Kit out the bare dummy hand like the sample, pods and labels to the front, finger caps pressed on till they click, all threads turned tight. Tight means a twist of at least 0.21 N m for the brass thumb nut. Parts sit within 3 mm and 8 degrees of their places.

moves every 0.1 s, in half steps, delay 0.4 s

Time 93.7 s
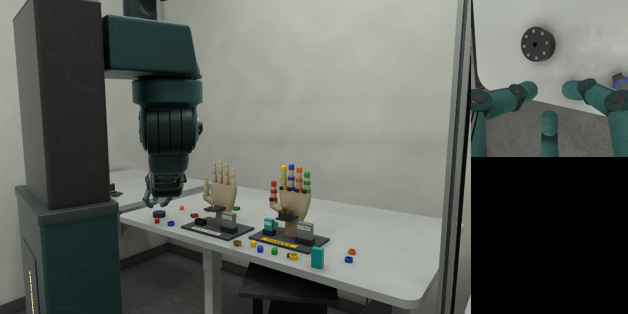C508 R420594618483588545531548418030t500477653i521512653m480512653e449553513

R502456499e500454500
R502456499e500454500
R500456500e500454500
R500466500e500454500
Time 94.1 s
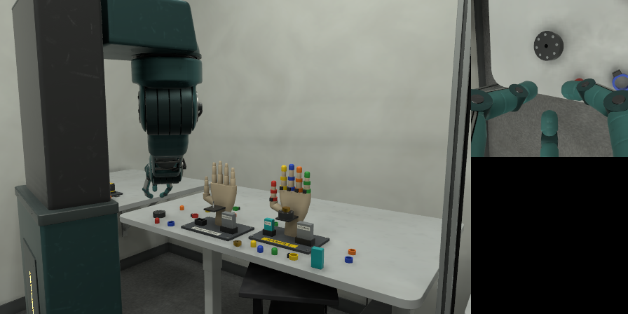C508 R420584618483588545531548418029t500477653i520512653m480512653e449544513

R500478500e500468500
R500492500
hold
hold
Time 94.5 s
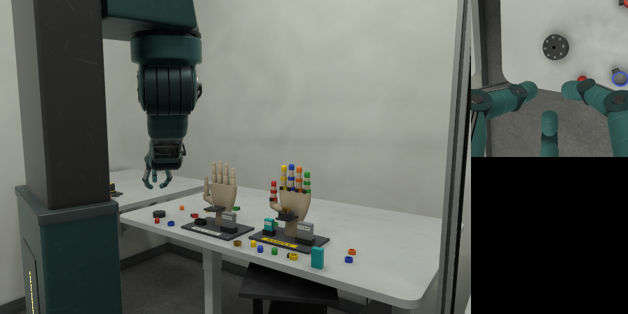C508 R420576618482588545531548418029t500477653i520512653m480512653e449534513

hold
R509500495500496492500
R518504490501492483500
R533510484501486468500
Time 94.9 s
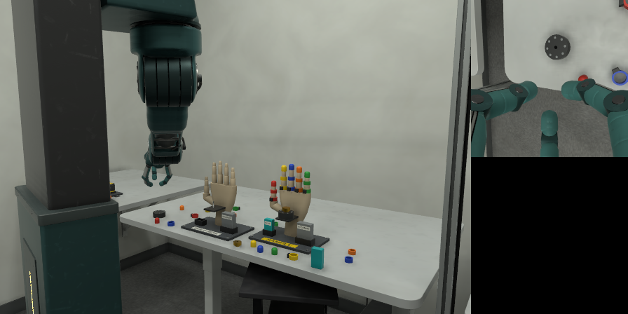C508 R420574618482588545531548418029t500477653i520512653m480512653e449530513

R546514478502480458500
R562514471502474445500
R573512465502470437500
R579508464501468435500
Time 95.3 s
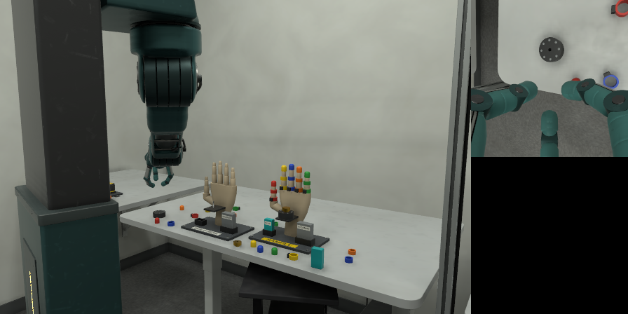C508 R422575617488589545538546420029t500477653i520512653m480512653e449531512

R583506463499468434500
R585502462497466434500
R584498460497466434500
R583496458495466435500
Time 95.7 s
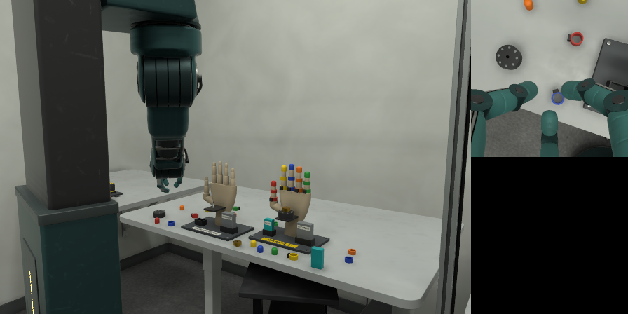C508 R436577611515587547567526431029t500477653i520512653m480512653e451539508

R583494458491466434500
R583492456487464437500
R580492455485462438500
R580494453483462438500
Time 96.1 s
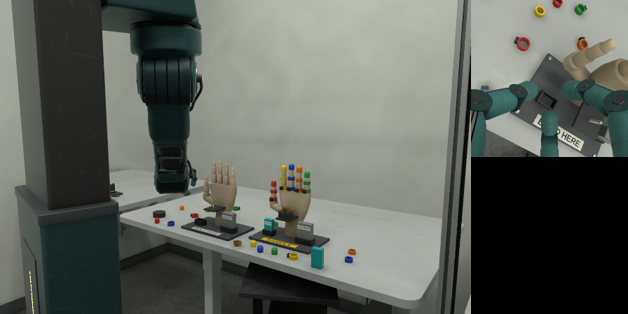C508 R454577603541574553586489450029t500477653i520512653m480512653e454548501

R578494454482462439500
R577496452478462442500
R575496450474460443500
R575498450471460444500
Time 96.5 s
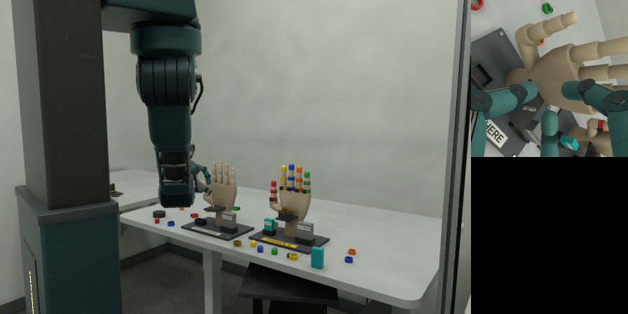C508 R472576594555556561581447475029t500477653i520512653m480512653e459555493

R575498450467460447500t500498500i502501500m498501500
R577496450466458450500t500496500i504502500m496502500
R579492449465458452500
R581490449461458453500
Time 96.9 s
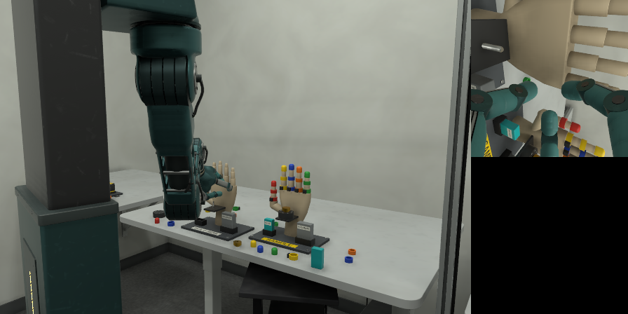C508 R488574584557543570555417506029t500477653i520512653m480512653e463561486

R584488447459458454500
R588490446454458459500
R590494446451460462500
R592500445447460468500
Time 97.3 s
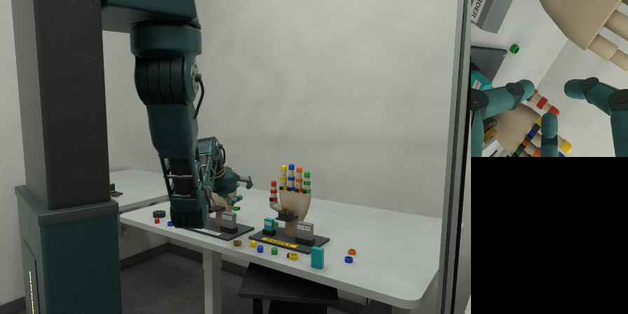C508 R504573574550541576517409538037t500473653i523513653m477513653e469564480

R592508445443460476500
R589518442438462483500
R583526437436464490500
R574534432435466499500
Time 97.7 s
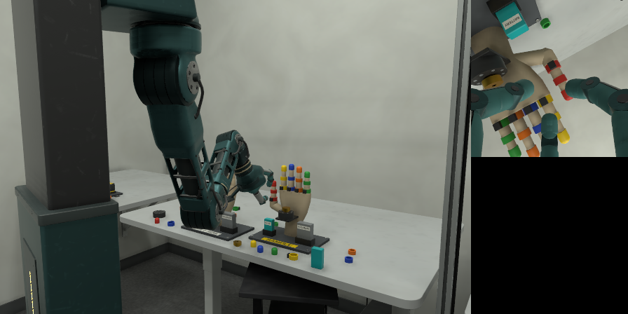C508 R522572563541553575477427564038t500473653i524514653m476514653e476564478

R564538429435466507500
R555538425436468515500
R547536421437470521500
R539532415439470527500
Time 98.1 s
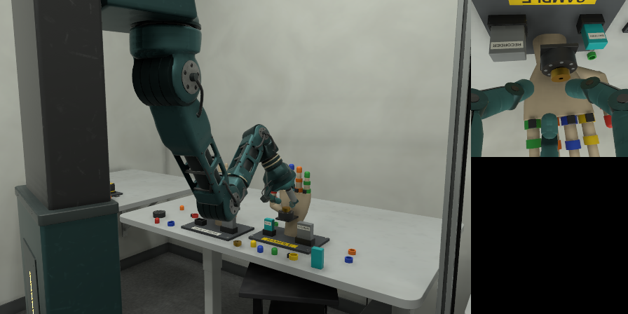C508 R540577550529578555451462579038t500473653i524514653m476514653e486560482

R532528413440470530500
R525520415445472533500
R516516420452476533500
R510516434463482530500
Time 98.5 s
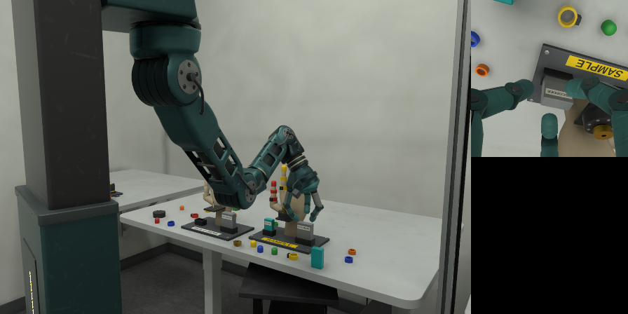C508 R550585533510598520436491576038t500473653i524514653m476514653e496553485

R506518452471486523500
R503522474485492513500
R500526492
R498520499
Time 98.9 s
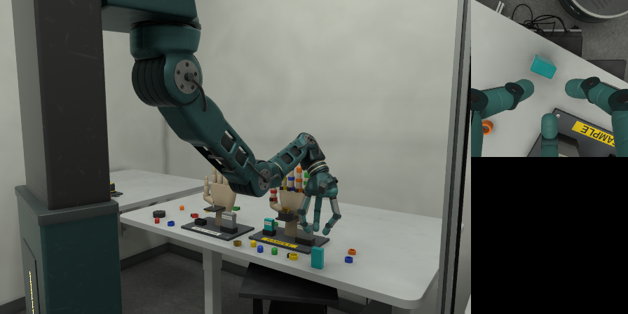C508 R555589515486597482423501564038t500473653i524514653m476514653e505546488

hold
hold
hold
R502506501
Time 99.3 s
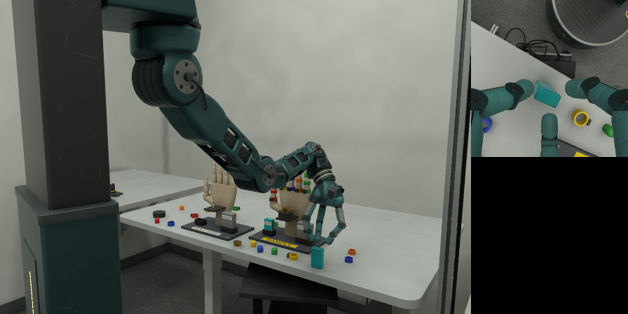C508 R555594510479594472420500560038t500473653i524514653m476514653e508544488

R503514503500498500500
R503524503
R503532503
R501534502
R500528500500500500500
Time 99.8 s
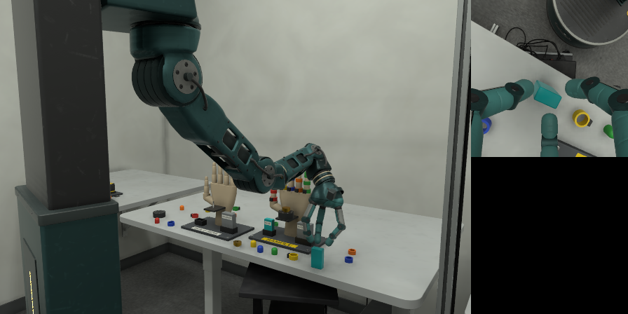C508 R555595510480594473420500560038t500473653i524514653m476514653e508544488

R500520500
R500512500
R500506500
hold
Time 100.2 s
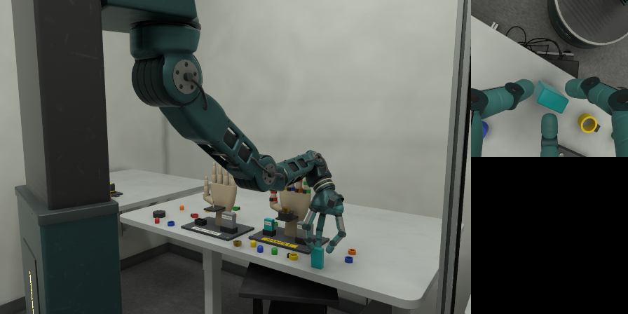C508 R555601510480594472420500560038t500473653i524514653m476514653e508543488

hold
Rt500503500i497498500m503498500
Rt500509500i492495500m508495500
Rt500513500i489494500m511494500
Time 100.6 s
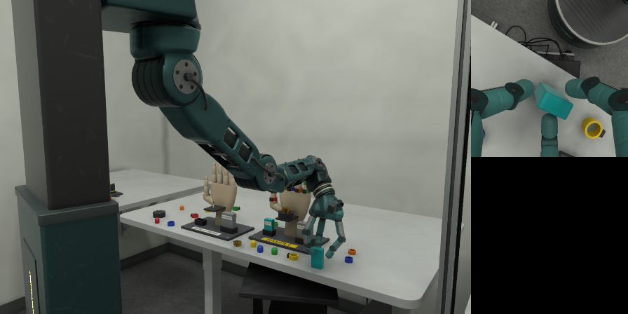C508 R555604510480594472420500560038t500473653i524514653m476514653e509543488

Rt500507499i494497499m506497499
Rt500503498i494497497m506497497
Rt500506496i490494494m510494494
Rt500510495i486492492m514492492
Ri487493493
